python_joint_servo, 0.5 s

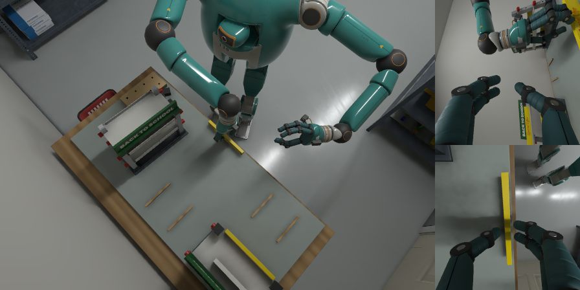R joints 111 21 -92 72 -74 76 97, 479 70 59, 0 0 -100, -89 45 0, 20, tips 0 -19 145, 12 18 146, -12 18 146. L joints 28 82 -36 101 -155 -49 -144, 483 257 197, 44 -86 24, 34 -8 -94, 24, tips 0 21 146, 12 -20 147, -12 -20 147. Torso joints 473. Base. Camera 889 156 1092, -33 -9 -94, -31 95 1
right.servo_j([1.933, 0.366, -1.614, 1.254, -1.292, 1.323, 1.694])
right.gripper.move(0.020)
right.move_thumb(0.000, -0.019, 0.145)
right.move_index(0.012, 0.018, 0.146)
right.move_middle(-0.012, 0.018, 0.146)
left.servo_j([0.491, 1.424, -0.625, 1.758, -2.697, -0.857, -2.507])
left.gripper.move(0.024)
left.move_thumb(0.000, 0.021, 0.146)
left.move_index(0.012, -0.020, 0.147)
left.move_middle(-0.012, -0.020, 0.147)
torso.move(0.473)
base.move(0.000, 0.000, 0.000)

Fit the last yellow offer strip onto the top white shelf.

right.servo_j([1.899, 0.350, -1.634, 1.249, -1.318, 1.288, 1.700])
right.gripper.move(0.021)
right.move_index(0.012, 0.019, 0.146)
left.move_index(0.012, -0.019, 0.147)
